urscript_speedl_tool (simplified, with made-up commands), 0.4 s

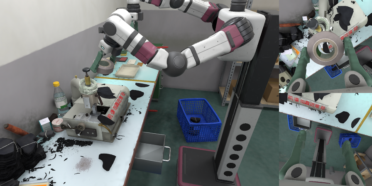R -30 222 945, 0 100 0, 21 0 98, 100. L -155 280 721, -42 87 26, 58 4 82, 93. Camera 1412, -1 50 86, 100 1 0

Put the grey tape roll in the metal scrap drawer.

right: speedl(in_tool([0.000, 0.000, 0.000, 0.00, 0.00, 0.00]), a=5)
right: rq_move(0)
left: speedl(in_tool([-0.211, 0.060, 0.089, 0.00, 0.01, 0.08]), a=5)
left: rq_move(42)
